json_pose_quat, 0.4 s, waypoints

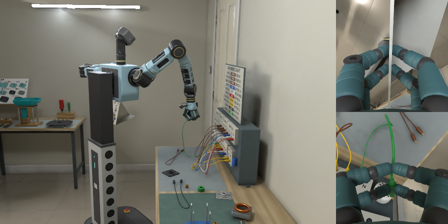R 390 -336 236, 4 -1 -100, 9 100 -1, 0, tips 19 -6 109, 19 7 110, -19 10 108, -19 -10 109. L 247 519 360, -25 0 -97, 97 0 -25, 0, tips 19 4 129, 19 -8 129, -19 -9 130, -19 3 129. Base. Camera -917 -1800 713, 59 78 -21, 80 -60 1
{"right": {"position": [0.390, -0.336, 0.236], "rotation": [0.022, 0.043, 0.999, -0.006], "gripper": 0.000, "thumb": [0.019, -0.006, 0.109], "index": [0.019, 0.007, 0.110], "middle": [-0.019, 0.010, 0.108], "ring": [-0.019, -0.010, 0.109]}, "left": {"position": [0.247, 0.519, 0.360], "rotation": [0.089, -0.703, -0.700, 0.091], "gripper": 0.000, "thumb": [0.019, 0.004, 0.129], "index": [0.019, -0.008, 0.129], "middle": [-0.019, -0.009, 0.130], "ring": [-0.019, 0.003, 0.129]}, "base": [0.000, 0.000, 0.000]}

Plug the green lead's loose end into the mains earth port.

{"right": {"position": [0.483, -0.318, 0.228], "rotation": [0.023, 0.293, 0.956, -0.009], "thumb": [0.019, 0.001, 0.104], "index": [0.019, -0.004, 0.102], "middle": [-0.019, 0.002, 0.102], "ring": [-0.019, -0.001, 0.103]}, "left": {"position": [0.247, 0.519, 0.361], "rotation": [0.090, -0.703, -0.700, 0.091], "thumb": [0.018, -0.014, 0.118], "index": [0.019, 0.025, 0.102], "middle": [-0.019, 0.029, 0.099], "ring": [-0.018, -0.030, 0.102]}}
